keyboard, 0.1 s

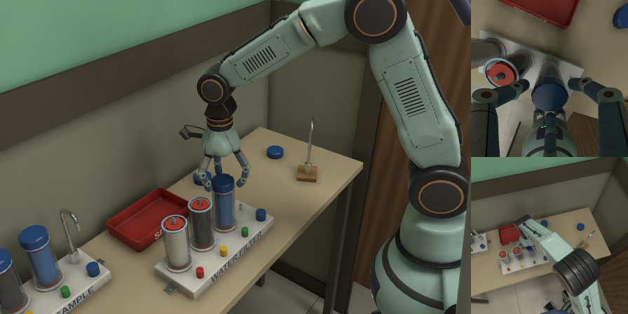R -45 624 871, 0 100 0, 74 0 67, 69, tips 0 -43 146, 37 19 146, -36 23 147. Base. Camera 1619, -1 54 84, 100 2 0

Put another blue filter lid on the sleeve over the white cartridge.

> d1 r12 z12 index -2 -1 0
